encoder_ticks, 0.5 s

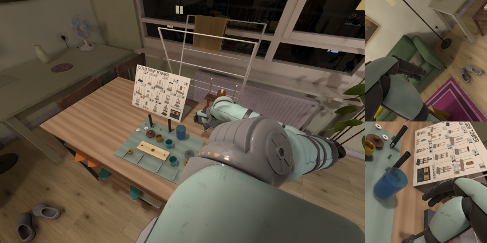R joints -49 42 35 122 61 -63 39, 175 -560 158, 1 -2 -100, 86 -50 2, 64, tips 12 1 105, 20 78 106, 5 78 105. L joints 81 86 -47 106 118 -103 73, 460 319 527, 0 0 -100, -100 0 0, 81, tips 13 10 103, 18 -89 104, 3 -90 105. Torso joints 424. Base. Head -63 46. Camera 29 -72 698, 31 -62 -72, -89 -46 0
1490,2529,2442,3439,2741,1334,2491,64,12,1,105,20,78,106,5,78,105,2973,3027,1516,3254,3395,876,2881,81,13,10,103,18,-89,104,3,-90,105,424,0,0,2048,1332,2569

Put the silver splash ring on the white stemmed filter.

1556,2363,2268,3490,2499,1311,2543,64,12,1,105,20,78,106,5,78,105,2974,3027,1516,3253,3397,874,2882,81,13,10,103,18,-89,104,3,-90,105,423,0,0,2048,1334,2569
